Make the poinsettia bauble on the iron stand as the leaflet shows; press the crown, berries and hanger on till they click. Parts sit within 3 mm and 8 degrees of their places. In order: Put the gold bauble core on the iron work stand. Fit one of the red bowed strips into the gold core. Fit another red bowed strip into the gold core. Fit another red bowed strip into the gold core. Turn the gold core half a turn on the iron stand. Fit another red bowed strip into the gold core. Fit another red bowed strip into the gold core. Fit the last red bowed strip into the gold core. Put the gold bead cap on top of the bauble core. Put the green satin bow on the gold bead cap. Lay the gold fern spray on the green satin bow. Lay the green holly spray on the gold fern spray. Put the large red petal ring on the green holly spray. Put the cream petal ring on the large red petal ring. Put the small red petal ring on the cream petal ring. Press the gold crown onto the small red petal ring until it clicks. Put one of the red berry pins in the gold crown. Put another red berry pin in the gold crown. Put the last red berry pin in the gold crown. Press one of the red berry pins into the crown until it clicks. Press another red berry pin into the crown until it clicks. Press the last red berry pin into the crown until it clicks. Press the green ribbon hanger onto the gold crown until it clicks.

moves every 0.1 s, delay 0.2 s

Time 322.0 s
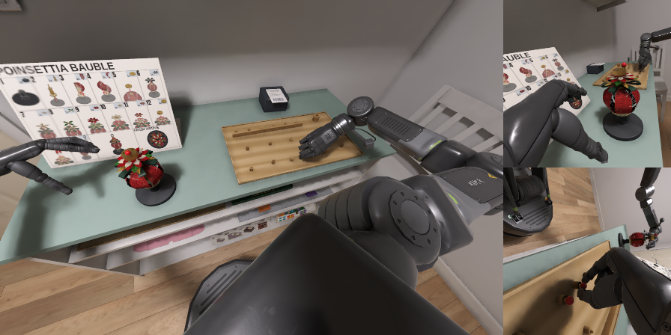C553 R556619358465588532432500427002t515534625i516559627m506543574r490541566l479539559e617563294 L395595315566574508459544420096t515512623i521394624m504394625r487393622l472396602e390584228 E457549

R499498499m500500497r500500497
R499497499t500504499i500497499m500500497l500501498
R500496499
R500496499
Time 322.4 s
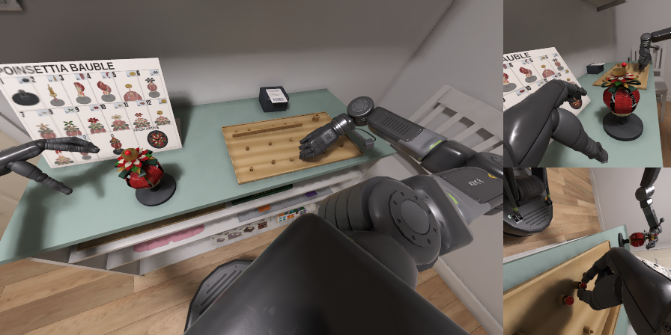C553 R556619358465588532432500427001t515534625i516558626m506543572r490541564l479539558e617563294 L395595315566574508459544420096t515512623i521394624m504394625r487393622l472396602e390584228 E457549

R500495499
R499495499
R499494499
R499493499
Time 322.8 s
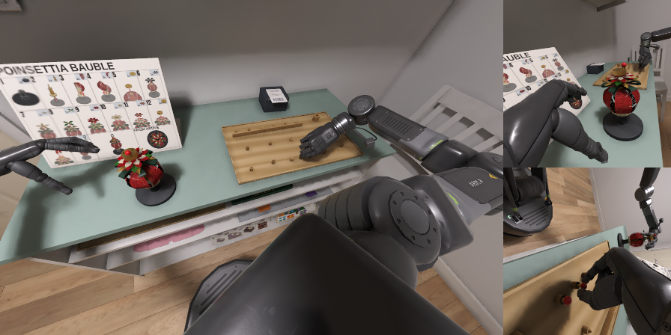C553 R556618358465588532432500427002t515534625i516558626m506544570r490541563l478540557e617563294 L395595315566574508459544420096t515512623i521394624m504394625r487393622l472396602e390584228 E457549

R500492500
R500491499e500502500
R500491499e500503500
R500491499
